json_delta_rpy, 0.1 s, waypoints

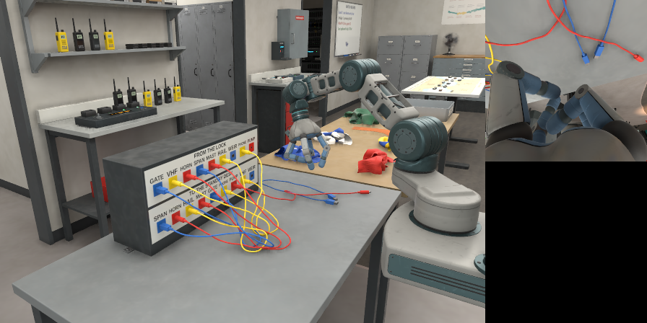R 490 -186 147, -38 21 -90, -89 -33 31, 34, tips 0 -25 127, -23 0 98, 0 29 158, -29 0 157. Base. Camera -8 963 571, 54 -78 -31, -83 -56 -2

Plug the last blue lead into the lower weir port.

{"arm": {"position": {"x": -7.1, "y": -8.6, "z": -11.4}, "rotation": {"roll": -0.3, "pitch": 0.0, "yaw": 7.6}, "grip": 0.22, "thumb": {"thumb_x": 0.0, "thumb_y": -0.1, "thumb_z": 0.1}, "index": {"index_x": 0.0, "index_y": 0.0, "index_z": -0.1}, "middle": {"middle_x": 0.0, "middle_y": 0.5, "middle_z": -0.8}, "ring": {"ring_x": 0.1, "ring_y": 0.0, "ring_z": 0.0}}, "base": {"forward": 0.1, "left": 0.0, "turn_left": 0.0}}
